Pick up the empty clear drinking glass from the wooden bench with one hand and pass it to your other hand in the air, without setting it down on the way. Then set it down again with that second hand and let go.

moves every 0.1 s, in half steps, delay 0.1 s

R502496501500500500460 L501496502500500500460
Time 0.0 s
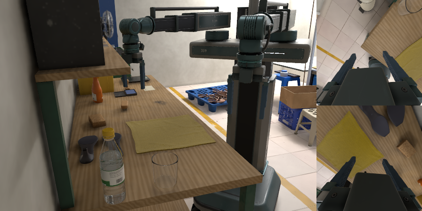C519 R472571518500600500414500551080e491508536 L562571427500600500414500551080e576508449

R507496492498496501460 L494496500498504501460
R515496479493492504460 L484496499493512504460
R525494466486486506500 L473494498488520507500
R533494453481482507500 L466494496484524510462
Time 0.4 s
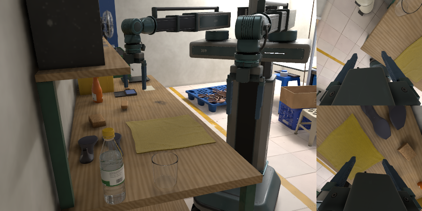C519 R475571513498600494411501546072e495508535 L558571427497600495419500558058e574508451

R535492446481480509462 L461492497484528512500
R536490444479480508500 L459490496483528514500
R537488446479480506500 L457488497485528514500
R537486446480480504500 L459486498485528514500
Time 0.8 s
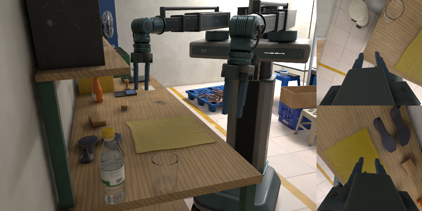C519 R484569499494597477405501530034e504508533 L548569426483597484435501576034e573508456

R538484444478480504500 L459484498485528516500
R537482446478480504500 L459482498487530517500
R539480447478480504500 L458482500488530517500
R539478445479480502500 L458480500488528517500
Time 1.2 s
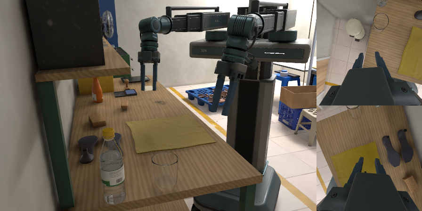C519 R492566486496592461401502514034e510508532 L538566425467593481453502588034e573508458

R539476447479480502500 L458478500490528518500
R539474447479482500500 L458476502492528519500
R539474447477482499500 L458474502492528519500
R539472447477480499500 L458474502492530520500
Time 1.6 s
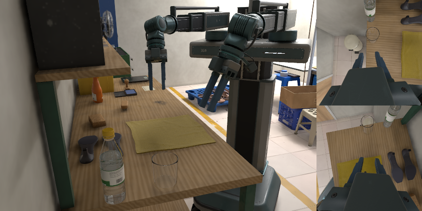C519 R499562476502585448400503501034e514508529 L530563425453587483471503596034e573508457

R540470449478480497500 L458472502494530521500
R541468448478480496500 L457470504496528520500
R541468448478480496500 L459470504496528520500
R540466449478480496500 L459468504498528520500
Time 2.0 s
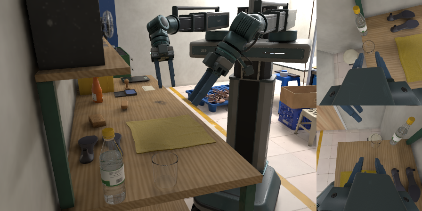C519 R508556464512576436401504486034e515508525 L520557425438578492492504600034e573508452

R540464449478480496500 L458466506500528521500
R540464449479482494500 L458464506500530521500
R537466455481484494500 L465466506501526519500
R529470465485486495500 L474472505500520515500
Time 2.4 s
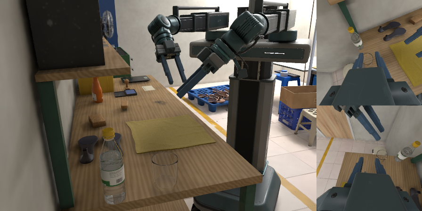C519 R516549452524565428404504471034e516508519 L511551426427568506513504599034e571508444

R519478479491490495500 L484480506501514511500
R508488494 L493488504501506504500
R504494501498500499500 L499494502
hold
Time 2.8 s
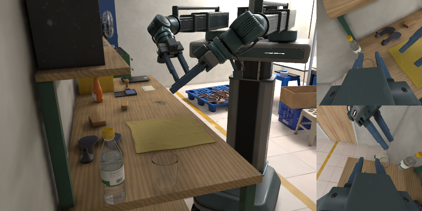C519 R519547449529562427406505467034e515508517 L509549427424564511519505598034e570508441

hold
R499496502 L502496501
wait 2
R501496504 L503494503
hold
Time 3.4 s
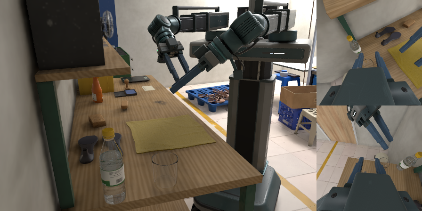C519 R519547450529561426406505467034e515508517 L509549427424564511518505598034e570508441

hold
hold
R502498501 L500498500
R502506501e499512498 L499508502e499512498
R501520502e498524499 L501520502e499524498
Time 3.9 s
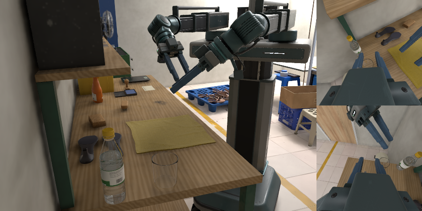C519 R519547450529562427406505467034e515509517 L509549427424564511518505598034e570509441

R499532502e498536499 L501532502e501536498
R499542502e499540496 L502540501e497540497
R501552502e500544494 L501550502e494544498
R502552501e500544492 L501552502e492544498
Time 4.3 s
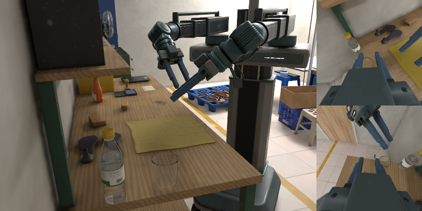C519 R518557450528562427406505467034e515518517 L509559427425565511518505598034e570518442

R502546501e499542496 L499546502e497542497
R501546502e499542498 L500546500e497542497
R501544502e499542498 L502544501e499542498
R501546502e499542498 L501546502e498542499
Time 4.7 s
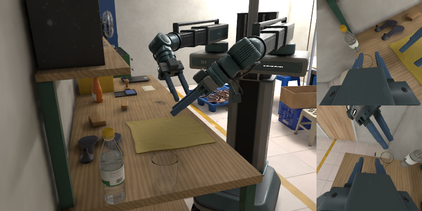C519 R519566450528563428406505467034e515528517 L509568427425566511519505598034e569528441

R501544502e499542498 L501544502e498542499
R502544501e499542498 L501544502e499542498
R500546500e499542498 L502544501e499542498
R501546502e499542498 L502546501e499542498
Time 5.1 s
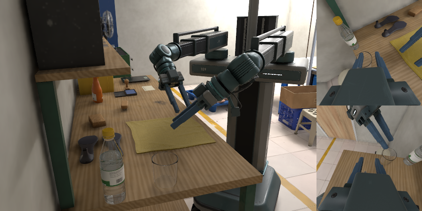C519 R519576450528563427406505467034e515538517 L509578427425566511519505598034e569538441

R501544502e498542499 L501544502e499542498
R501544502e499542498 L501542502e499542498
R499538502e498542499 L501538502e501542498
R500528500e497540503 L500528500e503540497
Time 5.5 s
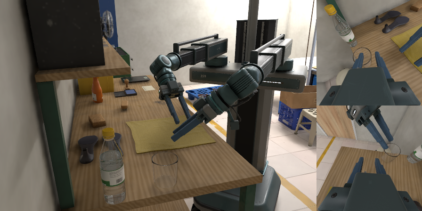C519 R519586450528562427406505467034e515548517 L509588427425565511519505598034e570548442

R502516501e498524501 L500514500e501524496
R501502502
hold
hold
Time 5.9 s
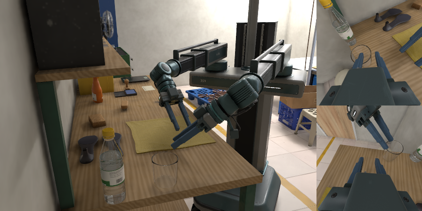C519 R519589450529561426406505467034e515551517 L509591427424564511518505598034e570551441

L501496502
hold
L497500503499500498500
L491512503498500491500
L484524506497500482500
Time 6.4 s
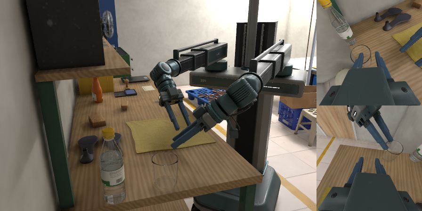C519 R519590450529561426406505467034e515551517 L507594427427568510519505598034e568551442

L479536506495500475500
L479542506495498469500
L482542505493498467500
L484536506493498469500
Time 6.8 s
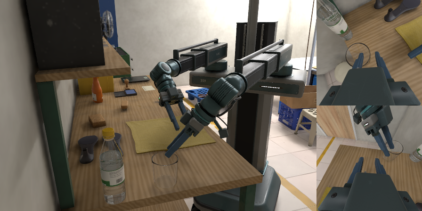C519 R519590450529561426406505467034e515551517 L503602428442581507519505598034e555551444

L489526503495498475500
L493516502497500482500
L497506503498500491500
hold
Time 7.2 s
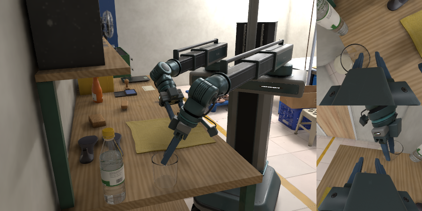C519 R519590450529561426406505467034e515551517 L501607428454589505519505598034e546551445

hold
L502496501500500500466
hold
hold
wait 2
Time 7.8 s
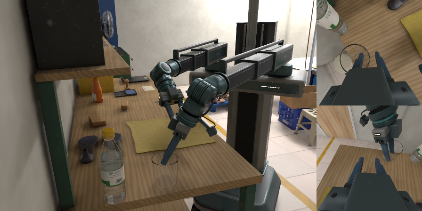C519 R519590450529561426406505467034e515551517 L501607428455589505519505598026e546551445

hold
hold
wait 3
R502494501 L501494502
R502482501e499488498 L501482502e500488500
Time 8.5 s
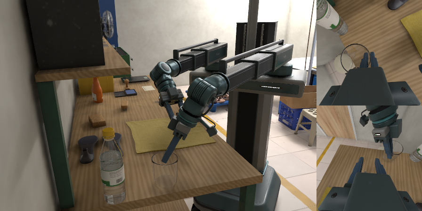C519 R519589450529561426406505467034e515551517 L501607428454589504519505598007e546551445

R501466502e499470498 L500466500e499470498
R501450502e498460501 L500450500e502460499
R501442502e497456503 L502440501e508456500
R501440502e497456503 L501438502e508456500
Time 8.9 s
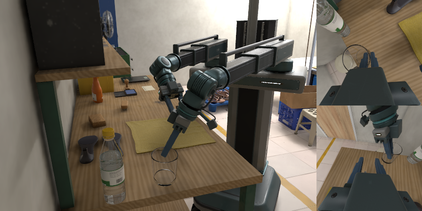C519 R519581450529560426406505467034e515543518 L501599428454588505519504598012e546543445

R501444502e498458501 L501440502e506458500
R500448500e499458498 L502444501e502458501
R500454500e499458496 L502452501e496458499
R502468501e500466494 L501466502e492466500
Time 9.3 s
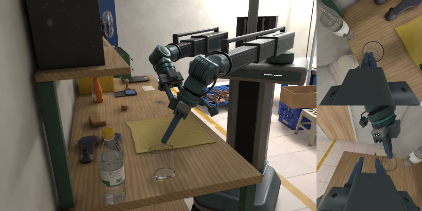C519 R518571450529561426406505467034e515533518 L501588428454588505519505598000e547533445

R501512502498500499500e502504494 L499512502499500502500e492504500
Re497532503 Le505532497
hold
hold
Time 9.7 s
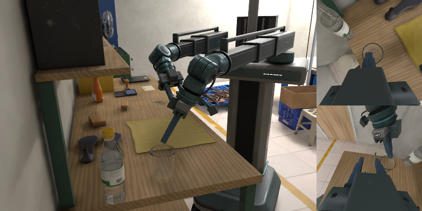C519 R518573450529560426406505467034e515535518 L501591428453588505519505598000e547535445

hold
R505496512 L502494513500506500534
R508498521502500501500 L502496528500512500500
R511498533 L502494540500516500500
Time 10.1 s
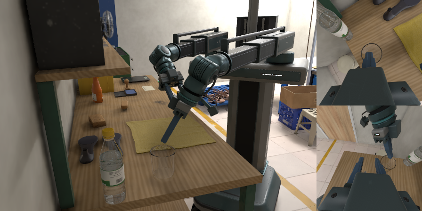C519 R519573453529560426406505467034e516535520 L501590432453588507525505597011e547535447

R514498538 L501494544500518500500
R513498533502500501500 L502496540500516500500
R511500526 L501496532500512500500
R506498514 L501496519500508500500
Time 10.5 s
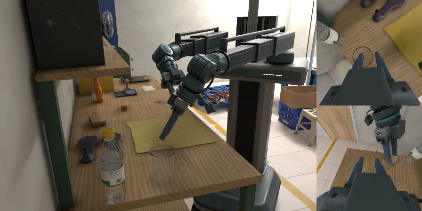C519 R522574459529561426406505467034e518535526 L502590439454588512534505594034e547535451

hold
hold
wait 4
R504496501
hold
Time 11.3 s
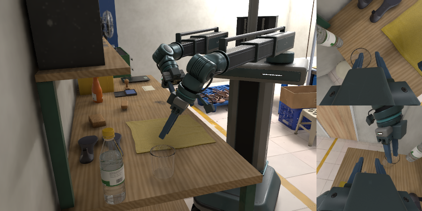C519 R522574459529561426406505467034e519535527 L501590440454588513536505593034e547535452

hold
hold
R501502502 L501500502
R501514502e501516498 L501512502e499516498
R502530501e499532498 L502530501e497532497
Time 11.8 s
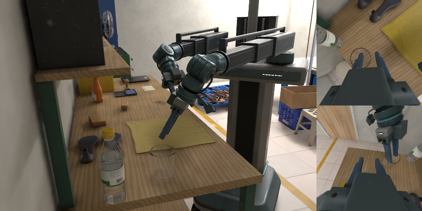C519 R522575459529561426406505467034e519536527 L502592440454588513536505593034e547536452

R502544501e499542496 L500544500e494542498
R502550501e500544494 L500550500e492544500
R501550502e499544496 L501548502e494544500
R499542502e499542498 L501544502e498542499
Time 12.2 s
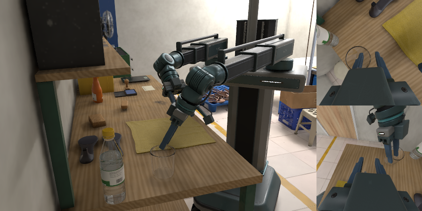C519 R522586459528562427406505467034e519546526 L501602440456589512536505593034e546546452

R499530502e498538501 L502532501e503538497
hold
hold
hold
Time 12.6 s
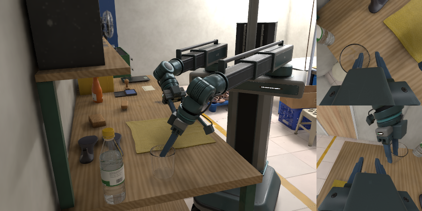C519 R522590459529561426406505467034e519551527 L501607440454588513536505593034e547551451

R502496501
hold
L501496502500500500466
hold
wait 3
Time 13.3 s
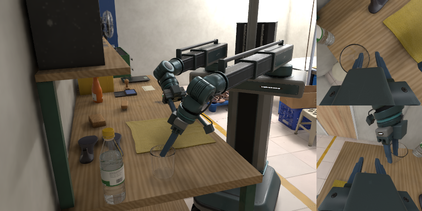C519 R522590459529561426406505467034e519551527 L502607440454588513536505593023e547551452

hold
hold
hold
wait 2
R501492502 L502492501
